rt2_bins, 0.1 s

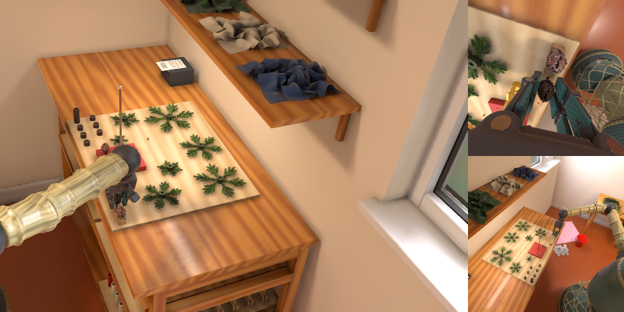R 711 -154 894, -10 35 -93, -97 -25 1, 28. Camera 699 -1456 2084, 21 77 -61, 98 -18 12

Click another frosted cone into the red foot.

0 135 130 133 128 128 128 254
